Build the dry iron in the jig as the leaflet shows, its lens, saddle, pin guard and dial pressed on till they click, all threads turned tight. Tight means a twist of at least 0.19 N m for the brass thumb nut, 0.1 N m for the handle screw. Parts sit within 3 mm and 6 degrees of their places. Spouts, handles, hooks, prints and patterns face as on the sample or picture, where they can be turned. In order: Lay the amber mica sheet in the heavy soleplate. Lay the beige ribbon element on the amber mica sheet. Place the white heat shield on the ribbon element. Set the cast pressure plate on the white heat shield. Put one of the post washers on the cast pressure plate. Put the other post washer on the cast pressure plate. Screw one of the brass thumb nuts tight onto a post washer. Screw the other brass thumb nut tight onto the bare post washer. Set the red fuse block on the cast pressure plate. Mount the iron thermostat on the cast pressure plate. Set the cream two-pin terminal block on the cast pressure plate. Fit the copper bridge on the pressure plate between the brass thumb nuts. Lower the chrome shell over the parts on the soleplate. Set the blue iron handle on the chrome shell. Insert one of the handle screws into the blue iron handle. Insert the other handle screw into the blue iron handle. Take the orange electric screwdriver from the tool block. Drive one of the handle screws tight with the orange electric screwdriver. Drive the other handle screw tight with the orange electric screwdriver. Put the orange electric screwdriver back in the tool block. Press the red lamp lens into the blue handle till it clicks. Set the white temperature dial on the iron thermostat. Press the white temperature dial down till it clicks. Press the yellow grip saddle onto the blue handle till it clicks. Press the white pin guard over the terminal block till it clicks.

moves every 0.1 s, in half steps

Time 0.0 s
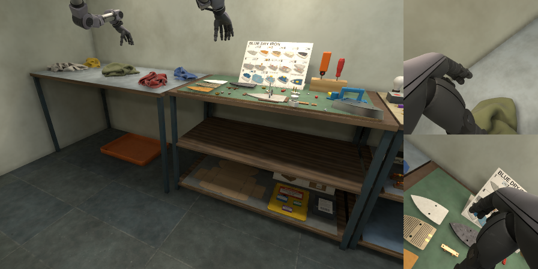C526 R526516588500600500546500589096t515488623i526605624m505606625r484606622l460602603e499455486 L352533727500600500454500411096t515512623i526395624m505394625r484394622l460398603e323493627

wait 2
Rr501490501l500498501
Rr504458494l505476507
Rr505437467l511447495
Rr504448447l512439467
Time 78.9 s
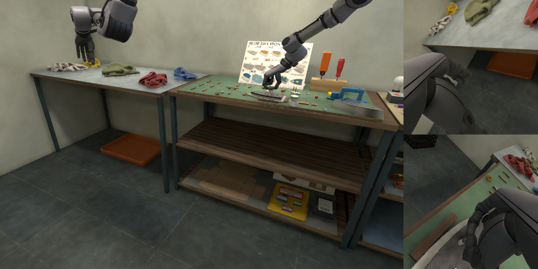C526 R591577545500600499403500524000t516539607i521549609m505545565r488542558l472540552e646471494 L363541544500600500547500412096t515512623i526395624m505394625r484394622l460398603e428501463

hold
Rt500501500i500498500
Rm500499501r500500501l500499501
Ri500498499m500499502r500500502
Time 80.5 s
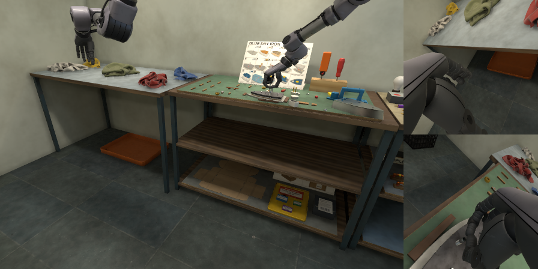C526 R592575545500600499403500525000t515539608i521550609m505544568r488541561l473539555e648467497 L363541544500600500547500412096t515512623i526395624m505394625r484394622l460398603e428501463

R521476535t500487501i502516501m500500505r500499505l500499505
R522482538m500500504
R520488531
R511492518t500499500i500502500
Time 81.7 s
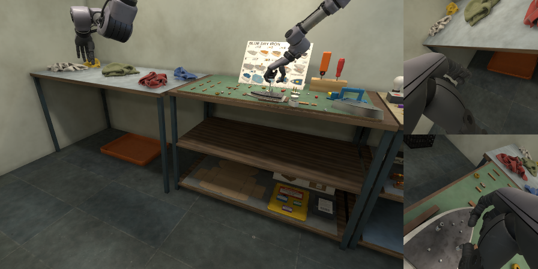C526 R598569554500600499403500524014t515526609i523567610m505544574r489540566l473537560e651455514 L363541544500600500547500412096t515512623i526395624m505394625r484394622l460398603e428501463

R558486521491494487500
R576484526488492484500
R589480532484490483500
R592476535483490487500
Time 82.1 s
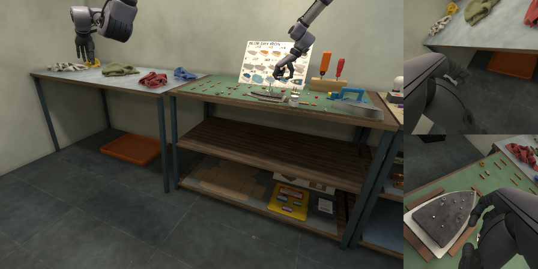C526 R614566559511599491402513518014t515526609i523567610m505544574r489540566l473537560e649442532 L363541544500600500547500412096t515512623i526395624m505394625r484394622l460398603e428501463

R594474534487492494500
R597474533493494502500
R597476531500496508500
R592478527507498512500
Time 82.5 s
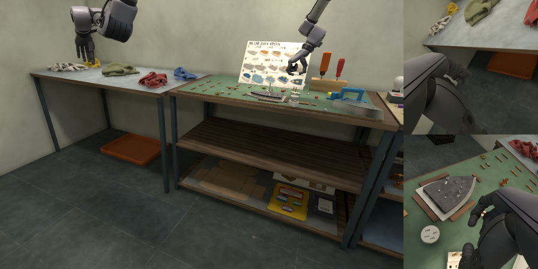C526 R634561566511598487402513513014t515526609i523567610m505544574r489540566l473537560e647439537 L363541544500600500547500412096t515512623i526395624m505394625r484394622l460398603e428501463

R587480523513498514500
R577482521515498513500
R562486516514498510500
R545492511510500507500
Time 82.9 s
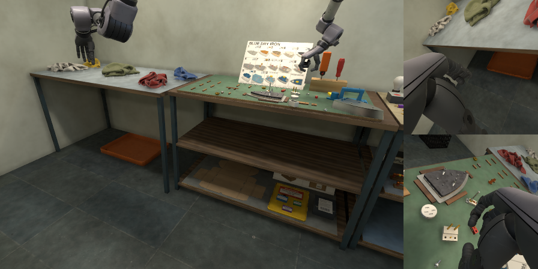C526 R650557571502600496401503512014t515526609i523567610m505544574r489540566l473537560e649445532 L363541544500600500547500412096t515512623i526395624m505394625r484394622l460398603e428501463

R531494507507500504500
R518498503
R510498503
R504500501500500500500
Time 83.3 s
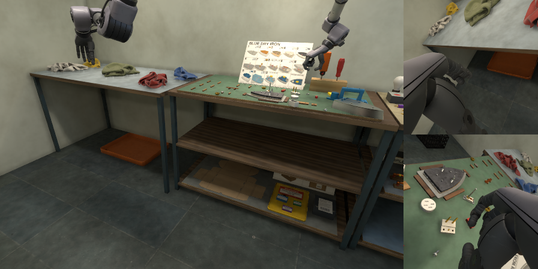C526 R654556572500600500401500512014t515526609i523567610m505544574r489540566l473537560e649448530 L363541544500600500547500412096t515512623i526395624m505394625r484394622l460398603e428501463

hold
hold
hold
R507500483500488500500
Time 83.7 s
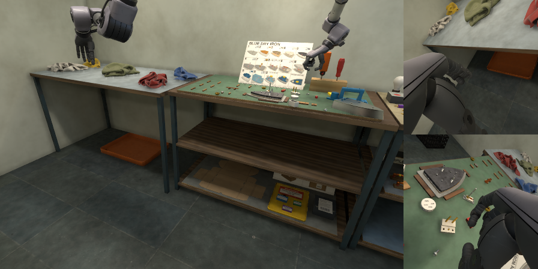C526 R655556572500600500401500511014t515526609i523567610m505544574r489540566l473537560e649448530 L363541544500600500547500412096t515512623i526395624m505394625r484394622l460398603e428501463

R514502467500476500500
R519504449500460500500
R521504442500446500500
R521502442500444500500
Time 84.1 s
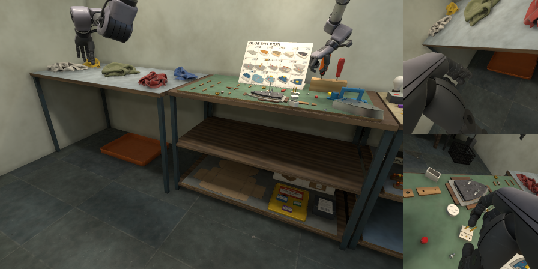C526 R659557561500600500402500480014t515526609i523567610m505544574r489540566l473537560e649449529 L363541544500600500547500412096t515512623i526395624m505394625r484394622l460398603e428501463

R520502445500448500500
R518502453498456499500
R514502460498464499500
R510500472498478499500
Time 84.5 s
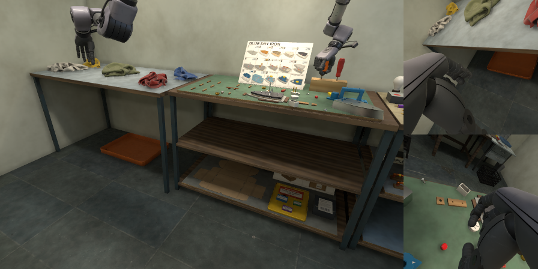C526 R662557552500600500412500452014t515526609i523567610m505544574r489540566l473537560e650448528 L363541544500600500547500412096t515512623i526395624m505394625r484394622l460398603e428501463

R508500481500488500500
R503500490500494500500
R502500494
hold
R500500500500500500500
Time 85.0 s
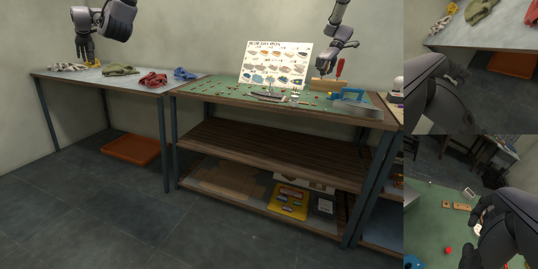C526 R663557550500600500414500449014t515526609i523567610m505544574r489540566l473537560e650447528 L363541544500600500547500412096t515512623i526395624m505394625r484394622l460398603e428501463

hold
hold
R483502495492500498500
R463502491483502495500
R436504485471504493500
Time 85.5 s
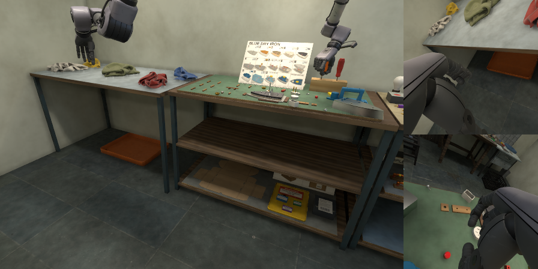C526 R659558549502600494414498449014t515526609i523567610m505544574r489540566l473537560e650446529 L363541544500600500547500412096t515512623i526395624m505394625r484394622l460398603e428501463

R418504480461504491500
R403506476455504483500
R399508477457502475500
R393508475463504468500
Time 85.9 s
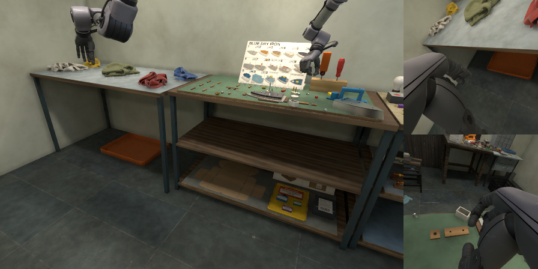C526 R640558543513593465412494452014t515526609i523567610m505544574r489540566l473537560e649454525 L363541544500600500547500412096t515512623i526395624m505394625r484394622l460398603e428501463

R396508472475504464500
R398506470489508459500
R397506468500512456500
R399506468514522458500
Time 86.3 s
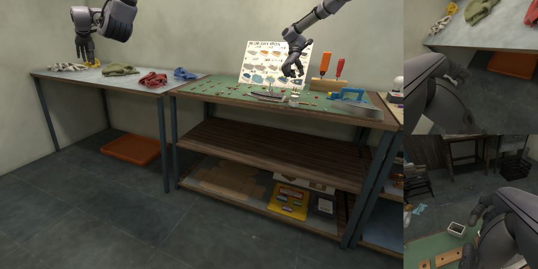C526 R619559537535581454411514457014t515526609i523567610m505544574r489540566l473537560e647465517 L363541544500600500547500412096t515512623i526395624m505394625r484394622l460398603e428501463

R397506466524530461500
R406506466530536467500
R407506469535540473500
R420504474533540480500
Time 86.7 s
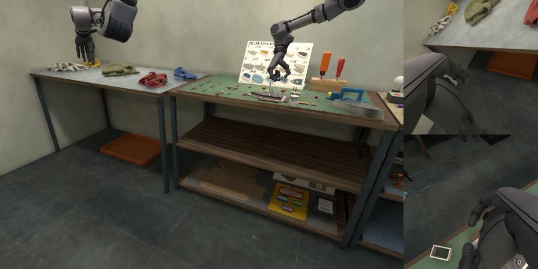C526 R599561531545580460411543485014t515526609i523567610m505544574r489540566l473537560e645474502 L363541544500600500547500412096t515512623i526395624m505394625r484394622l460398603e428501463

R433502478529538488500
R447502482521530492500
R456502485516522494500
R469502491511516497500
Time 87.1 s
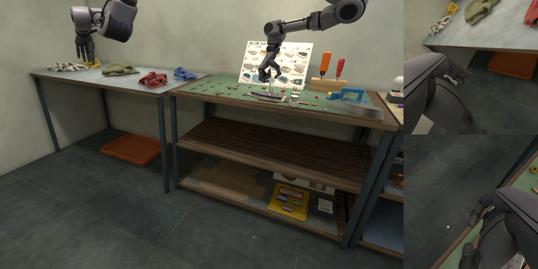C526 R587561527542583464414550513014t515526609i523567610m505544574r489540566l473537560e634485482 L363541544500600500547500412096t515512623i526395624m505394625r484394622l460398603e428501463

R483500495507508498500
R494500498
R496500499
R498500499500500500500
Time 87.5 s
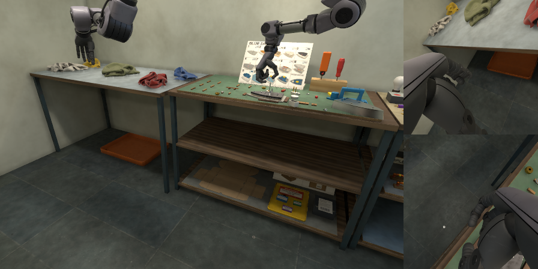C526 R584561526542584465415550518014t515526609i523567610m505544574r489540566l473537560e630488478 L363541544500600500547500412096t515512623i526395624m505394625r484394622l460398603e428501463

R500500500
hold
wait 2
B499499499
B492495493
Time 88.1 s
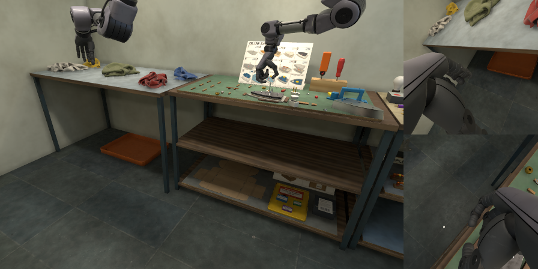C526 R584561526542584465415550518014t515526609i523567610m505544574r489540566l473537560e630488477 L363541544500600500547500412096t515512623i526395624m505394625r484394622l460398603e428501463

B480488481
B466480468
B456475458
B453473456
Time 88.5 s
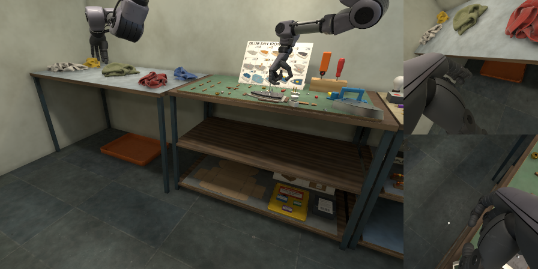C526 R601561513539584461417550525014t515526609i523567610m505544574r489540566l473537560e643488461 L382541550500600500539500408096t515512623i526395624m505394625r484394622l460398603e440501464

B458476460
B467481469
B481489481
hold
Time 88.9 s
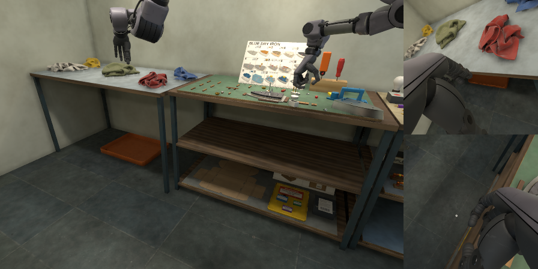C526 R621561496535584458420550533014t515526609i523567610m505544574r489540566l473537560e657488441 L406542553500600500530500405096t515512623i526395624m505394625r484394622l460398603e455501463

hold
hold
hold
hold
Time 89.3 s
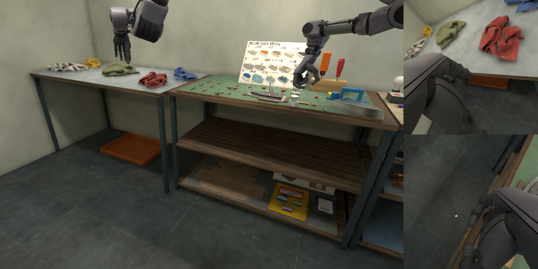C526 R619561497535584458420550533014t515526609i523567610m505544574r489540566l473537560e656488441 L405541554500600500530500405096t515512623i526395624m505394625r484394622l460398603e454501463

hold
hold
hold
R493516494501498504500t500499500i500501500
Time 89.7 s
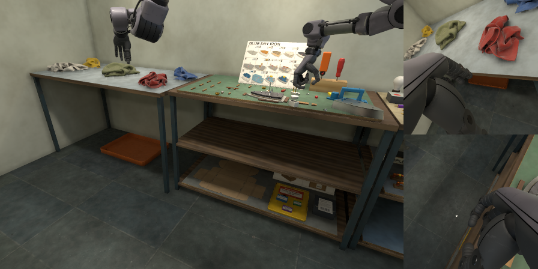C526 R620561497535584458420550533014t515526609i523567610m505544574r489540566l473537560e656488441 L405541554500600500530500405096t515512623i526395624m505394625r484394622l460398603e455501463

R483536487503496511500
R471560479504494516500
R464576475506494521500
R458584471510494524500
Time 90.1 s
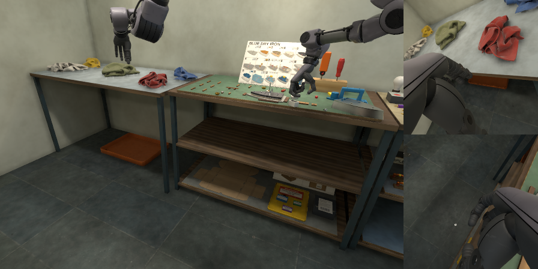C526 R615570494529587460415542531016t515525609i523568610m505544574r489540566l473537560e647493435 L405541554500600500530500405096t515512623i526395624m505394625r484394622l460398603e455501463

R457588471512492524500
R453590474514494523500
R452592480517496522500
R451592483519496520500
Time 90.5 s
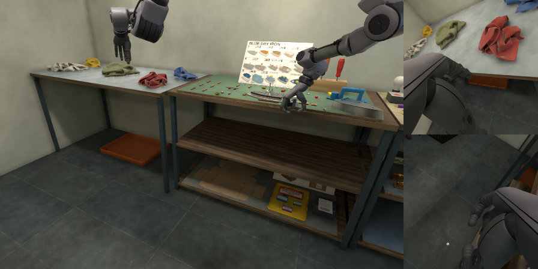C526 R605590489515594469408525530016t515525609i523568610m505544574r489540566l473537560e634498431 L405541554500600500530500405096t515512623i526395624m505394625r484394622l460398603e455501463

R451592490522496519500
R449592496522498517500
R450592500523498515500
R453584505520498510500
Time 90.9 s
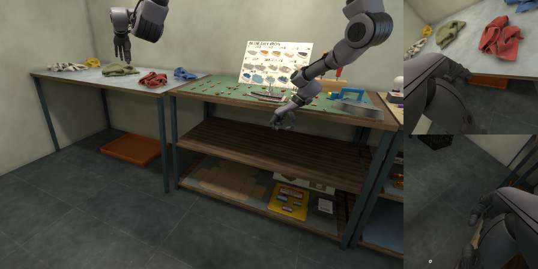C526 R593612488502599486405506530016t515525609i523568610m505544574r489540566l473537560e623504435 L405541554500600500530500405096t515512623i526395624m505394625r484394622l460398603e455501463

R457572506519500506500
R461558505516500503500
R470544502513498500500
R479530502509498498500
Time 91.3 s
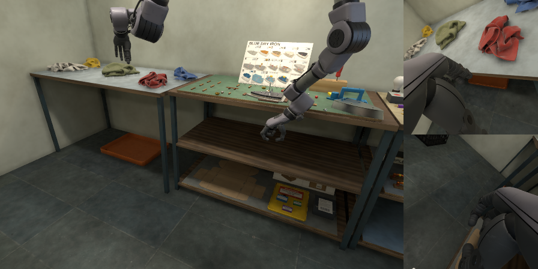C526 R585624489499600496405501530016t515525609i523568610m505544574r489540566l473537560e614509442 L405541554500600500530500405096t515512623i526395624m505394625r484394622l460398603e455501463

R487518502506500500500
hold
R498502499
hold
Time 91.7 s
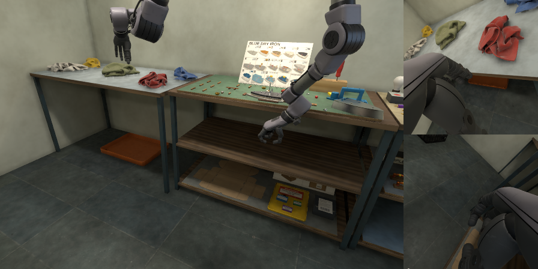C526 R583627490500600500405500530016t515525609i523568610m505544574r489540566l473537560e612510444 L405541554500600500530500405096t515512623i526395624m505394625r484394622l460398603e455501463

hold
R502500501
R502504501 L500504500
R500510500e500510500 L500510500e500510500
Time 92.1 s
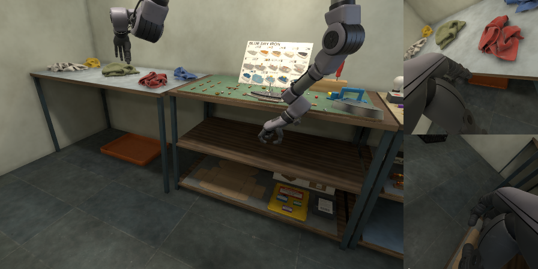C526 R583628490500600500405500530016t515525609i523568610m505544574r489540566l473537560e613510444 L405542554500600500530500405096t515512623i526395624m505394625r484394622l460398603e455501463

R500516500e499518498 L500516500e500518500
R500522500e501524496 L500522500e500526500
R500528500e501530498 L500528500e500530500
R500536500e500536500 L500536500e500536500
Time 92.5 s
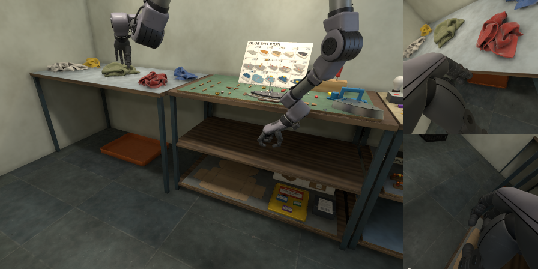C526 R583633490500600500404500530016t515525609i523568610m505544574r489540566l473537560e613515444 L405547554500600500530500405096t515512623i526395624m505394625r484394622l460398603e455506463

R500542500e499540502 L500542500e500540500
R500546500e498544506 L500546500e502542501
R500552500e497546510 L500552500e502544501
R500550500e498546508 L500550500e502544501
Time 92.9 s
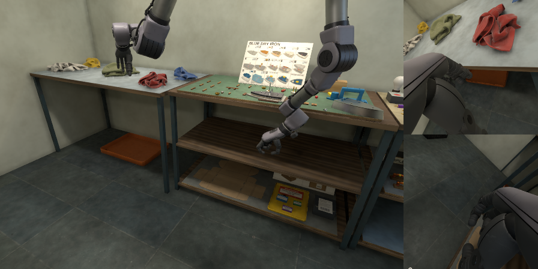C526 R583644489500600500404500530016t515525609i523568610m505544574r489540566l473537560e612524445 L405558554500600500530500405096t515512623i526395624m505394625r484394622l460398603e455515463

R500546500e499544504 L500546500e500542500
R500542500e500542500 L500542500e500542500
R500540500e501542498 L500540500e500542500
R500540500e501542498 L500540500e500542500
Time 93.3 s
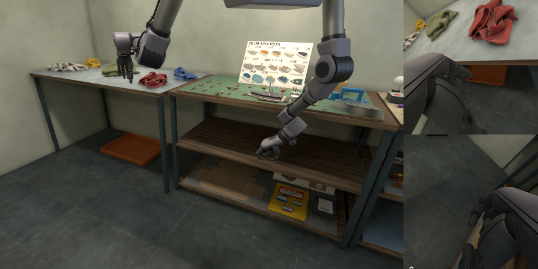C526 R583653490500600500404500530016t515525609i523568610m505544574r489540566l473537560e612533446 L405567554500600500530500405096t515512623i526395624m505394625r484394622l460398603e455524463

R500542500e500542500 L500544500e500542500
R500540500e500542500 L500540500e500542500
R500542500e500542500 L500542500e500542500
R500542500e500542500 L500542500e500544500
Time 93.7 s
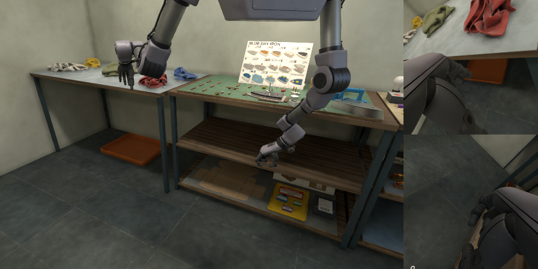C526 R583661490500600500404500530016t515525609i523568610m505544574r489540566l473537560e612542446 L405575554500600500530500405096t515512623i526395624m505394625r484394622l460398603e455533463

R500540500e501542498 L500540500e500542500
R500542500e500542500 L500540500e500542500
R500542500e500542500 L500542500e500542500
R499542502e500544500 L500544500e500544500
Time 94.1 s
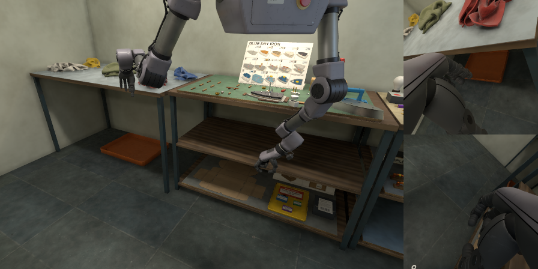C526 R583671490500600500405500530016t515525609i523568610m505544574r489540566l473537560e612551446 L405585554500600500530500405096t515512623i526395624m505394625r484394622l460398603e455542463

R500544500e500544500 L500544500e500544500
R500544500e500544500 L500542500e500544500
R500546500e499546502 L500546500e500544500
R500544500e500544500 L500544500e500544500
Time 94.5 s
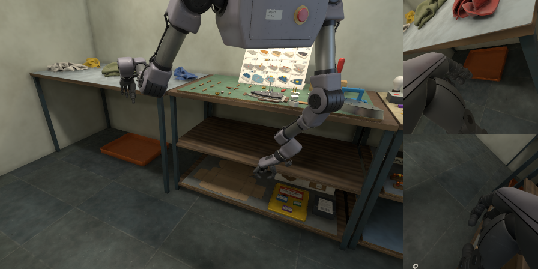C526 R583679490500600500405500530016t515525609i523568610m505544574r489540566l473537560e612560446 L405593554500600500530500405096t515512623i526395624m505394625r484394622l460398603e455551463

R500542500e501542498 L500542500e500544500
R500544500e500544500 L500544500e500544500
R500544500e500544500 L500544500e500544500
R500540500e501542498 L500540500e500542500
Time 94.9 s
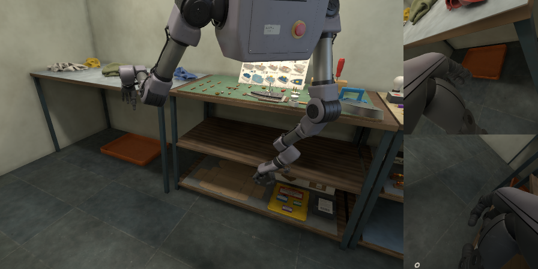C526 R583689490500600500405500530016t515525609i523568610m505544574r489540566l473537560e612570446 L405603554500600500530500405096t515512623i526395624m505394625r484394622l460398603e455560463

R500542500e500542500 L500542500e500542500
R500542500e500542500 L500542500e500542500
R500542500e500542500 L500544500e500542500
R500540500e501542498 L500540500e500542500
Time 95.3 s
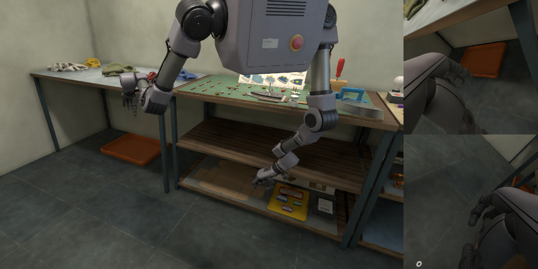C526 R583698490500600500405500530016t515525609i523568610m505544574r489540566l473537560e612579446 L405612554500600500530500405096t515512623i526395624m505394625r484394622l460398603e455569463

R500540500e500542500 L500540500e500542500
R500542500e500542500 L500542500e500542500
R500542500e500542500 L500542500e500542500
R500544500e500542500 L500542500e500542500
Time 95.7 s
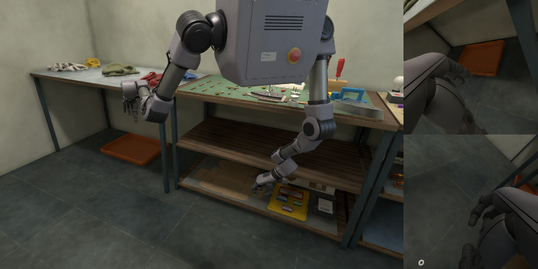C526 R583707490500600500405500530016t515525609i523568610m505544574r489540566l473537560e612587445 L405621554500600500530500405096t515512623i526395624m505394625r484394622l460398603e455578463

R500542500e499542502 L500542500e500542500
R500540500e501542498 L500542500e500542500
R500540500e501540498 L500540500e500542500
R500542500e500542500 L500542500e500542500
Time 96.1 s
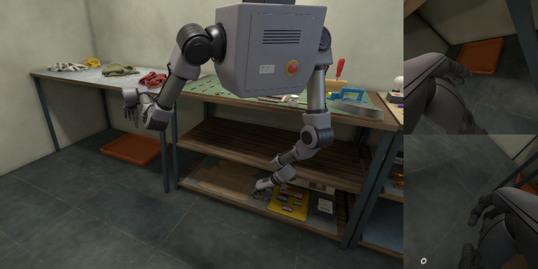C526 R583716490500600500404500530016t515525609i523568610m505544574r489540566l473537560e612596445 L405630554500600500530500405096t515512623i526395624m505394625r484394622l460398603e455587463

R500542500e500542500 L500542500e500542500
R500540500e501542498 L500540500e500542500
R500538500e501542496 L500538500e498544499
R500532500e501538490 L501532498e496542499
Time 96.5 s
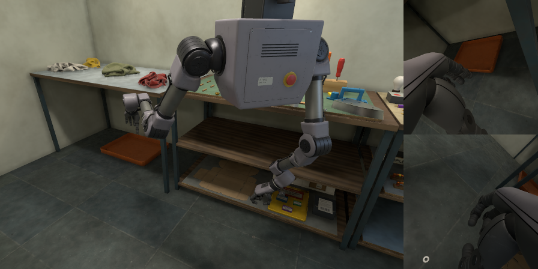C526 R583724490500600500405500530016t515525609i523568610m505544574r489540566l473537560e612605445 L405638554500600500530500405096t515512623i526395624m505394625r484394622l460398603e455596463

R500526500e501532490 L500526500e498534499
R501518498e502522494 L500518500e498522499
R500512500e500512500 L500512500e500512500
L500506500
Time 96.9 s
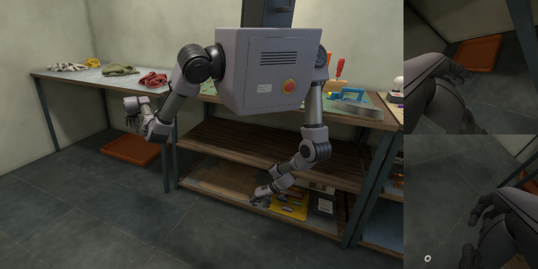C526 R583727490500600500405500530016t515525609i523568610m505544574r489540566l473537560e613610443 L405641554500600500530500405096t515512623i526395624m505394625r484394622l460398603e455601463

hold
R500502500
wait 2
L500502500
R500506500e500506500 L500506500e500506500
